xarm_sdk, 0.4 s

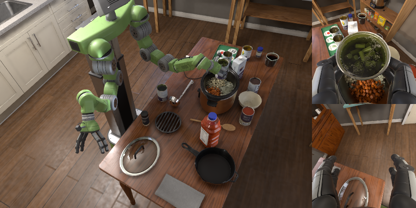R 284 -624 303, 38 -61 -70, -92 -31 -24, 126, tips 18 -74 147, 18 74 147, -18 74 147, -18 -74 147. L 654 231 272, 36 67 -65, 88 -48 -1, 59, tips 19 36 146, 18 -39 146, -18 -42 146, -18 39 146. Base. Camera 917 -942 1296, -37 54 -75, 87 49 -8
right.set_servo_cartesian([283.8, -624.3, 303.5, -161.3, -42.5, -84.4])
right.set_gripper_position(850)
right.move_thumb(18.4, -73.9, 146.7)
right.move_index(18.4, 73.7, 146.7)
right.move_middle(-18.4, 73.7, 146.7)
right.move_ring(-18.4, -73.7, 146.7)
left.set_servo_cartesian([653.5, 230.8, 272.0, -179.5, -49.7, 60.9])
left.set_gripper_position(398)
left.move_thumb(18.8, 36.1, 146.1)
left.move_index(18.4, -39.0, 146.3)
left.move_middle(-18.4, -41.8, 146.4)
left.move_ring(-18.4, 39.3, 146.1)
base.move(0.0, 0.0, 0.0)

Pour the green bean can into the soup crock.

right.set_servo_cartesian([283.3, -623.9, 303.9, -161.3, -42.6, -84.4])
right.move_thumb(18.4, -73.8, 146.7)
right.move_index(18.4, 73.6, 146.7)
right.move_middle(-18.4, 73.6, 146.7)
right.move_ring(-18.4, -73.6, 146.7)
left.set_servo_cartesian([659.8, 219.6, 252.3, -180.0, -50.0, 60.3])
left.set_gripper_position(300)
left.move_thumb(18.6, 19.1, 142.3)
left.move_index(18.4, -12.0, 140.3)
left.move_middle(-18.4, -14.8, 141.4)
left.move_ring(-18.4, 13.9, 141.1)
base.move(-0.1, -0.1, 0.0)
